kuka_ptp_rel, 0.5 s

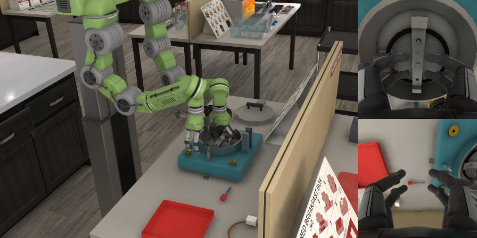R joints -1 -23 65 74 114 155 25, 443 -192 201, -1 0 -100, 1 100 0, 44, tips 18 -30 147, 18 30 147, -18 30 147, -18 -30 147. L joints -24 -5 31 77 133 130 156, 445 39 93, -1 0 -100, -100 0 1, 28, tips 18 22 131, 18 -22 130, -18 -22 131, -18 22 131. Torso joints 847. Base. Camera 1061 -1465 1092, -42 77 -48, 89 44 -7

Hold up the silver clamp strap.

R: GRIP(51.4)
R: SET_thumb({thumb_x 0.2, thumb_y -4.9, thumb_z 0.0})
R: SET_index({index_x 0.0, index_y 5.4, index_z 0.0})
R: SET_middle({middle_x 0.0, middle_y 6.1, middle_z -0.1})
R: SET_ring({ring_x 0.0, ring_y -4.9, ring_z 0.4})
L: PTP_REL {A1 0.04, A2 0.41, A3 -0.96, A4 -0.32, A5 0.90, A6 -1.41, A7 1.10}
L: GRIP(23.1)
L: SET_thumb({thumb_x 0.0, thumb_y -2.9, thumb_z 0.0})
L: SET_index({index_x 0.0, index_y 3.7, index_z 0.9})
L: SET_middle({middle_x 0.0, middle_y 4.3, middle_z 0.7})
L: SET_ring({ring_x 0.0, ring_y -3.8, ring_z 0.0})
